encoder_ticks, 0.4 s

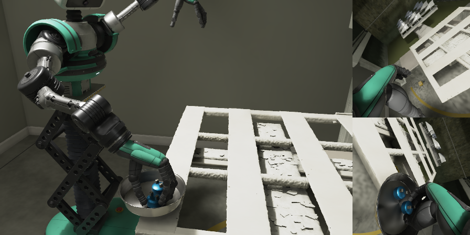R joints 51 64 -20 41 81 -61 -68, 517 -700 31, 16 -30 -94, 94 34 5, 28, tips 14 25 124, 21 71 126, 4 67 126, -12 61 122, -27 63 109. L joints 128 16 -90 80 89 -89 65, 496 -27 335, 0 0 -100, -100 0 0, 96, tips 15 12 123, 21 -106 124, 4 -106 125, -13 -107 122, -28 -104 102. Torso joints 341. Camera 655 -1212 431, -16 91 -38, 99 17 0
2630,2776,1823,2510,2967,1357,1276,28,14,25,124,21,71,126,4,67,126,-12,61,122,-27,63,109,3506,2225,1022,2962,3061,1032,2784,96,15,12,123,21,-106,124,4,-106,125,-13,-107,122,-28,-104,102,341

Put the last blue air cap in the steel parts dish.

2661,2789,1817,2526,2950,1324,1297,42,15,16,124,21,80,126,4,78,126,-12,74,122,-27,78,109,3506,2226,1022,2963,3061,1032,2785,96,15,12,123,21,-106,124,4,-106,125,-13,-107,122,-28,-104,102,341
